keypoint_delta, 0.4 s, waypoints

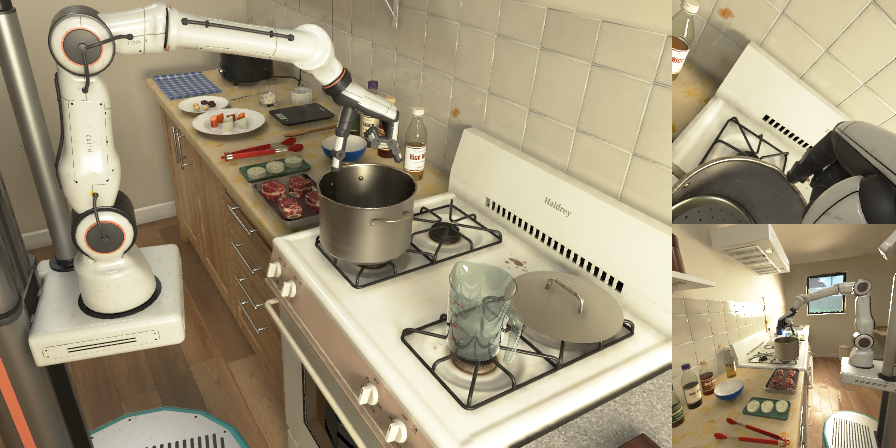R 78 544 1193, 3 100 -7, 94 0 34, 91, tips 21 -11 176, 21 140 179, 9 62 105, -14 57 94, -30 55 84. Base. Camera 793, 0 51 86, 100 0 0

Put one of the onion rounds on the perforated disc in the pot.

R455498567551510533501488507t500523501i500486499m500500501r500500500l500500500 B500500500
